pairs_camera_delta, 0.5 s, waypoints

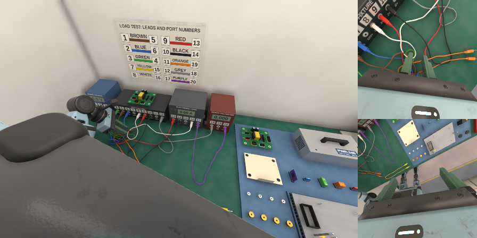R 340 -2 170, 0 68 73, 89 34 -32, 110. L -267 51 664, 46 49 74, 25 73 -64, 24. Base. Head 28 47. Camera 617, 0 -68 -73

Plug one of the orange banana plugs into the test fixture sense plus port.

R: position x=+0 y=+0 z=+0 rotation rx=+0.0 ry=-0.1 rz=+0.2 | L: position x=+61 y=+76 z=-52 rotation rx=-0.7 ry=+24.4 rz=+25.5 | base forward=+0 left=+0 turn_left=+0.0
